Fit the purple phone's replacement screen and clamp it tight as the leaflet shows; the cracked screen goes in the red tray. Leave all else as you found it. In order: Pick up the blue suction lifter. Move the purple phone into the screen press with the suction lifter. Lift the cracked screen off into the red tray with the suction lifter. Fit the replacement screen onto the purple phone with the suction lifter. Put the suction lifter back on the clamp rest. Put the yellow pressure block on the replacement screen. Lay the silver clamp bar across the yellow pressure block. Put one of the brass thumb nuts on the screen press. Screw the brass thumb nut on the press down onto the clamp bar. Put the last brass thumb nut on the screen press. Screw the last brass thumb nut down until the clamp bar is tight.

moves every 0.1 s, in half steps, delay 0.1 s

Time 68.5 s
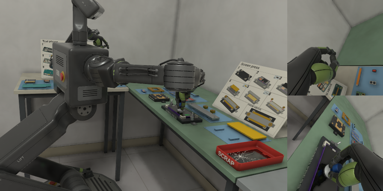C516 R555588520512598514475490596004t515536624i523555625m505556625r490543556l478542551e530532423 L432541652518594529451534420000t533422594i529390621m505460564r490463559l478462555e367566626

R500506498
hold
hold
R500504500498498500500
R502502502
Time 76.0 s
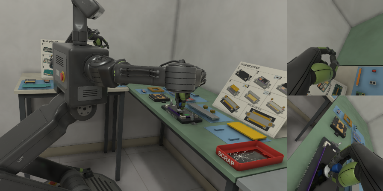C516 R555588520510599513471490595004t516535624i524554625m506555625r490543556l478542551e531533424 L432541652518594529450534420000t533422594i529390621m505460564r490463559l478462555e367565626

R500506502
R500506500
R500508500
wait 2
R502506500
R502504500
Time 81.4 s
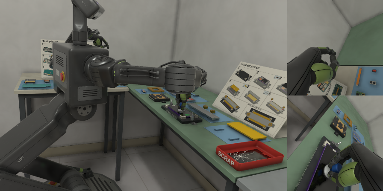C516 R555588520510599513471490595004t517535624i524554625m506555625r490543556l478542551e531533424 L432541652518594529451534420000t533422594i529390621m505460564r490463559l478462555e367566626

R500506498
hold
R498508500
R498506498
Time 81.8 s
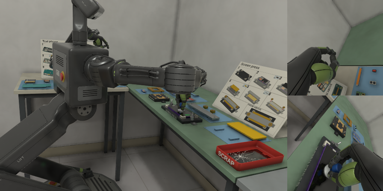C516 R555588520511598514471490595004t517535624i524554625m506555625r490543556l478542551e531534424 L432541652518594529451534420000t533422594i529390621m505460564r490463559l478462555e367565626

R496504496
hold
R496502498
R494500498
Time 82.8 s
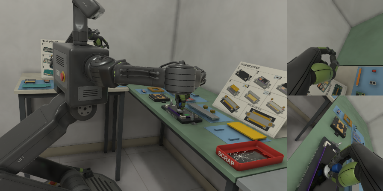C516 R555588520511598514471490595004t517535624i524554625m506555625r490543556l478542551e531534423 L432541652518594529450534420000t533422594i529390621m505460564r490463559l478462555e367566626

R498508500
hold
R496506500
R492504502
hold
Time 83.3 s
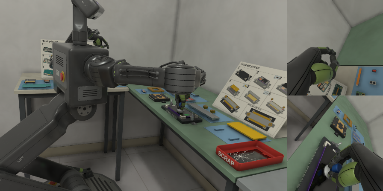C516 R554588520511598514471490595004t517535624i524554625m506555625r490543556l478542551e531534424 L432541652518594529451534420000t533422594i529390621m505460564r490463559l478462555e367566626

R492502502
R496502502
hold
R498504500
R498506500
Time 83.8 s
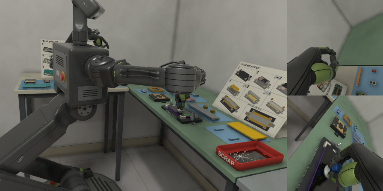C516 R554588520511598513471490595004t516535624i524553625m506555625r490543556l478542551e531534424 L432541652518594529451534420000t533422594i529390621m505460564r490463559l478462555e367566626

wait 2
R498504504
R498504502
R500504500
R500506500t499518494i498494498m499491495
hold
R500508500
R500506504
R502504506
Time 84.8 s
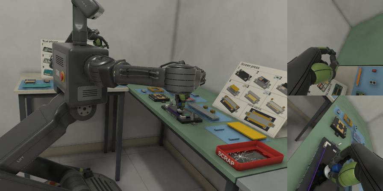C516 R554588520511599513471490595004t516535624i524553625m505555625r490543556l478542551e531534424 L432541652518594529451534420000t533422594i529390621m505460564r490463559l478462555e367566625

R502504508
R502502510
R502500506
R502502500
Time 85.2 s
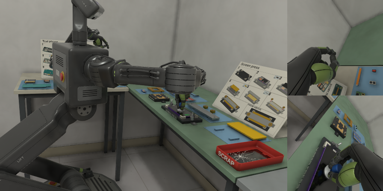C516 R554588521510599513471491595004t516534624i524553625m505554624r490543556l478542551e531533425 L432541652518594529450534420000t533422594i529390621m505460564r490463559l478462555e367566625

R502504500
hold
R500506500
R500506502
R502504504
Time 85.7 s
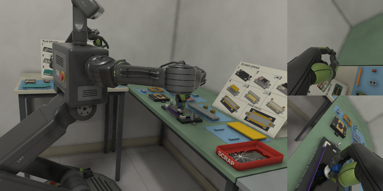C516 R555588521511599513471490595004t516535624i524553625m505555624r490543556l478542551e531534424 L432541652518594529451534420000t533422594i529390621m505460564r490463559l478462555e367566625

R502502506
R504502506
R504500506
R502500502
R502502500
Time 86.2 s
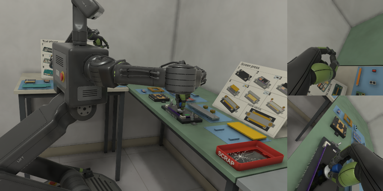C516 R555588521510599513471491595004t516535624i524554625m505555624r490543556l478542551e531534425 L432541652518594529451534420000t533422594i529390621m505460564r490463559l478462555e367566626

R502504500
R502506500
hold
R504506502
R506504502
hold
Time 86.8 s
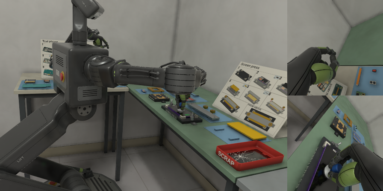C516 R555588520510599513471490595004t516535624i524554625m505555625r490543556l478542551e531534424 L432541652518594529451534420000t533422594i529390621m505460564r490463559l478462555e367566625

R504504500
R502506498
hold
R502508500
hold
R504508498
R506506498
hold
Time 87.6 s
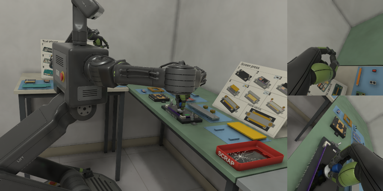C516 R555588520510599514471490595004t516535624i524554625m505555625r490543556l478542551e531534424 L432541652518594529451534420000t533422594i529390621m505460564r490463559l478462555e367566625

R506502498
hold
R504504498
R502504498
R502506498
R502508498
hold
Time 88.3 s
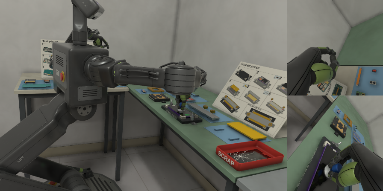C516 R555588520511599514471490595004t516536624i524554625m505555625r490543556l478542551e531534424 L432541652518594529451534420000t533422594i529390621m505460564r490463559l478462555e367566625

R502504496
hold
R500504496
R498500498t499516494i498492496
R498502498
R498500498
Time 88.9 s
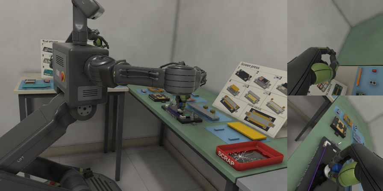C516 R555588520510599513471490595004t516536624i524554625m505555625r490543556l478542551e531534423 L432541652518594529451534420000t533422594i529390621m505460564r490463559l478462555e367566625

R496498498
R496500500
R496504500
R496506500
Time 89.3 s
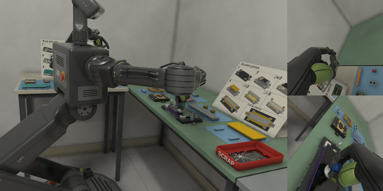C516 R554588520511599513471490595004t516535624i524554625m505555624r490543556l478542551e531534423 L432541652518594529450534420000t533422594i529390621m505460564r490463559l478462555e367565626

hold
R498508500
hold
R500508498
hold
R500506498
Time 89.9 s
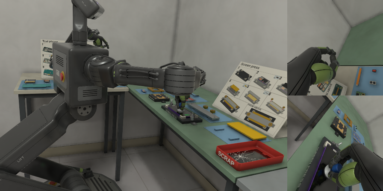C516 R554588520511598514471490595004t516535624i524554625m505555624r490543556l478542551e531534423 L432541652518594529451534420000t533422594i529390621m505460564r490463559l478462555e367566625

R498504500
R496502500
R498504500i498493498
hold
R500506500
hold
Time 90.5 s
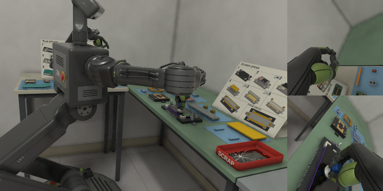C516 R554588520511598513471490595004t515535624i523554625m505555624r490543556l478542551e531534423 L432541652518594529451534420000t533422594i529390621m505460564r490463559l478462555e367566625

R500508498
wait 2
R500512500
R500516500
R500522498
R500528498
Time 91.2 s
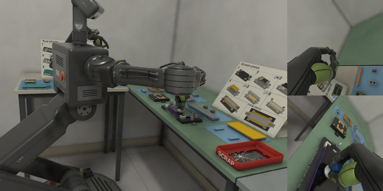C516 R554588520511598514471490595004t515535624i523554625m505555624r490543556l478542551e531535423 L432541652518594529451534420000t533422594i529390621m505460564r490463559l478462555e367566626

R500534498t502518494m501493497
R500536498
R502538498
R500540498
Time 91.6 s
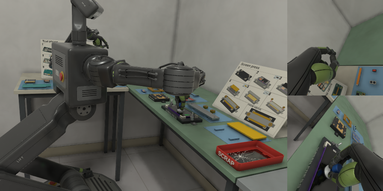C516 R554588520512598515471489595004t516535624i523554625m506555624r490543556l478542551e531535423 L431541652519594529451534420000t533422594i529390621m505460564r490463559l478462555e367565625

hold
hold
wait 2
R502518498498500502500
R500532496498498504500
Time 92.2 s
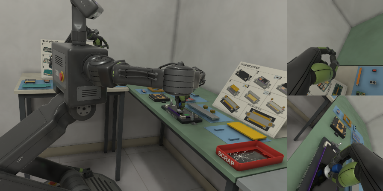C516 R554588520512598514471490595004t516535624i524554625m506555624r490543556l478542551e531535423 L432541652518594529451534420000t533422594i529390621m505460564r490463559l478462555e367565625

R500536498
R498534496
hold
hold
hold
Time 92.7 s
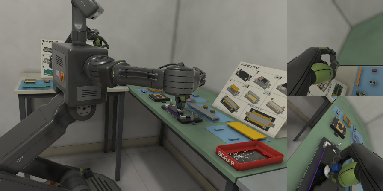C516 R554588520512598515471489595004t516535624i523554625m506555624r490543556l478542551e531535423 L431541652519594529451534420000t533422594i529390621m505460564r490463559l478462555e367565626

R500528496
R500522496
R500516496496500502500
R500508496
R500502496
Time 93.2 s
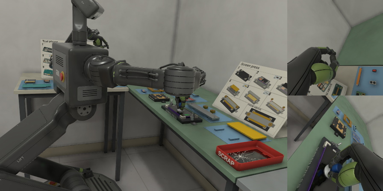C516 R554588520511598514471490595004t516535624i524554625m506556624r490543556l478542551e531535423 L432541652518594529451534420000t533422594i529390621m505460564r490463559l478462555e367565626

R500498496
hold
hold
R498498500
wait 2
R498496500
hold
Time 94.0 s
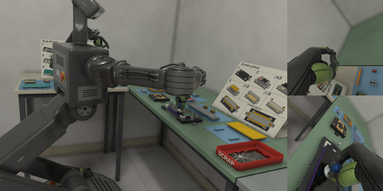C516 R555588520511599514471490595004t516536624i524554625m506556625r490543556l478542551e531535423 L432541652518594529450534420000t533422594i529390621m505460564r490463559l478462555e367565626

hold
hold
R500498500
R500496500
hold
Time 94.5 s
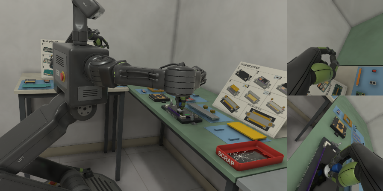C516 R555588520511599513471490595004t516536624i524554625m506556625r490543556l478542551e531535423 L432541652518594529450534420000t533422594i529390621m505460564r490463559l478462555e367565625

hold
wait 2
R500496500
hold
hold
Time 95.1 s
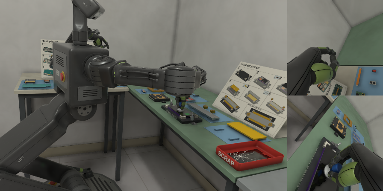C516 R555587520510599513471490595004t516536624i524554625m506556625r490543556l478542551e531535423 L432541652518594529451534420000t533422594i529390621m505460564r490463559l478462555e367565625

hold
R500490500
R500482498
R500478498502502498500
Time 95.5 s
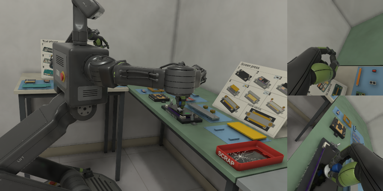C516 R554585520511599513471490595004t516536624i524554625m506556625r490543556l478542551e530534423 L432541652518594529451534420000t533422594i529390621m505460564r490463559l478462555e367566625

R500482498
R500496500
R502510500
R502516500
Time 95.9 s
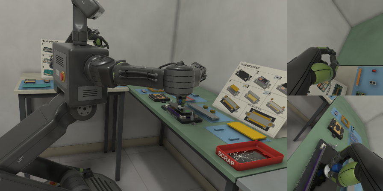C516 R554584520511598514472490595004t516536624i524554625m506556625r490543556l478542551e530535422 L432541652518594529451534420000t533422594i529390621m505460564r490463559l478462555e367566625

R500516500
R500512500
R500508500
R500504500
